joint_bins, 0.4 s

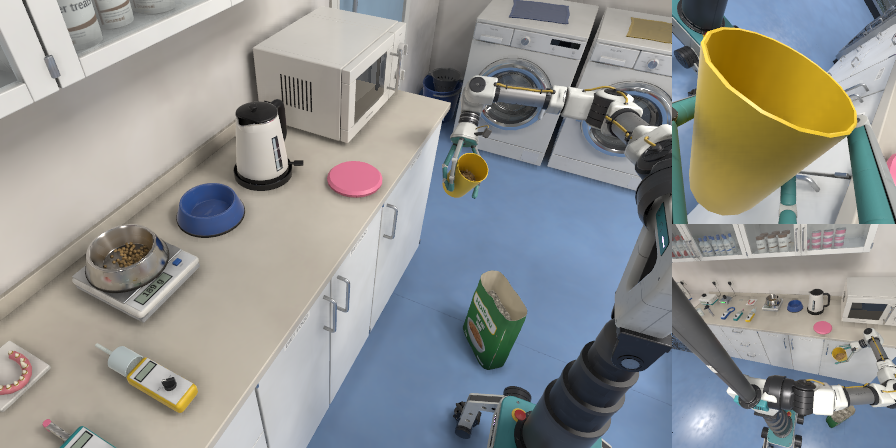R joints 43 76 -41 87 128 -88 -16, 470 -394 915, -6 76 -65, 94 26 22, 47, tips 0 -69 201, 11 6 199, 0 7 198. Torso joints 352. Base. Camera 367 770 1798, 28 -68 -68, -92 -39 1

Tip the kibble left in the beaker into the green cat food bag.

124 131 106 134 87 127 98 46 128 128 128 128 128 128 128 128 128 128 128 128 128
